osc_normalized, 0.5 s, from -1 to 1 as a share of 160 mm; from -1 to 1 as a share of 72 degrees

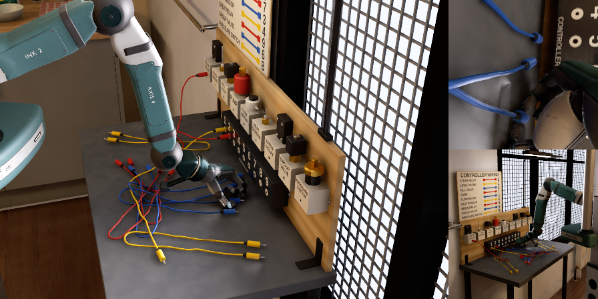R 596 219 1, 62 -26 -74, 43 90 3, 10, tips 16 29 106, 17 65 108, 7 44 74. Base. Camera 722 -908 808, -12 86 -50, 99 14 0

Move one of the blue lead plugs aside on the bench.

[-0.007, -0.029, -0.003, 0.001, -0.001, -0.003, 0.95, 0.005, 0.031, -0.018, 0.010, -0.047, -0.022, 0.000, 0.000, -0.007, 0.000, 0.000, 0.000]
